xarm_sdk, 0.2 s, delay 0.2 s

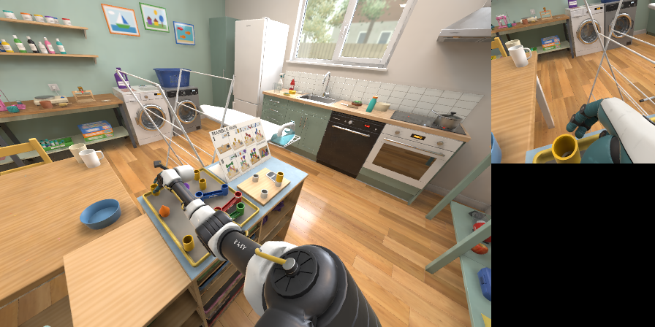R 739 -367 859, 45 53 -72, 76 -65 0, 47, tips 15 16 124, 24 78 125, 6 78 125, -10 40 66, -22 39 59. Base. Head -57 31. Camera 77 -80 1419, 42 -72 -56, -84 -54 6
arm.set_servo_cartesian([739.0, -366.7, 858.8, -179.7, -44.0, 48.9])
arm.set_gripper_position(419)
arm.move_thumb(15.4, 15.5, 124.4)
arm.move_index(23.9, 77.9, 125.3)
arm.move_middle(6.1, 77.8, 125.0)
arm.move_ring(-9.8, 40.4, 65.9)
arm.move_little(-21.5, 38.8, 59.1)
base.move(0.0, 0.0, 0.0)
head.move(-57.3, 31.4)

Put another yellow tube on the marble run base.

arm.set_servo_cartesian([742.3, -363.5, 849.0, -179.9, -44.0, 48.9])
arm.move_thumb(15.5, 15.6, 124.4)
arm.move_index(23.9, 78.0, 125.3)
arm.move_middle(6.1, 77.6, 125.1)
arm.move_ring(-9.9, 40.1, 65.5)
arm.move_little(-21.3, 38.8, 59.2)
base.move(-0.1, -0.1, 0.0)
